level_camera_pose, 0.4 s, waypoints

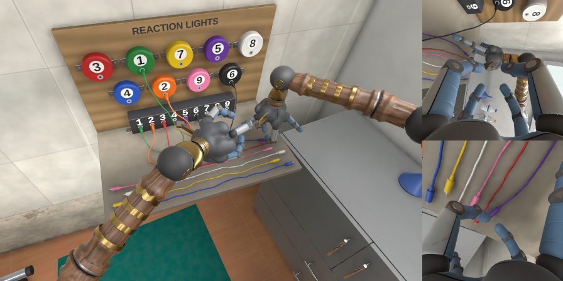R 256 785 698, 0 100 0, -13 0 99, 19, tips 0 -20 163, 146 0 158, 0 20 163, -146 0 158. L 99 583 545, 57 35 74, -41 -66 63, 55, tips 0 37 178, 37 0 179, 0 -38 179, -38 0 178. Base. Camera 821, 3 77 64, 100 -4 0
R564696424500600500487500599019t500500500i500500500m500500500r500500500 L525646386557535574459434563055t500500500i500500500m500500500r500500500 B500500500

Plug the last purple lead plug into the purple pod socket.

R564704426500600500488500599020i499500501m500500499r501500501
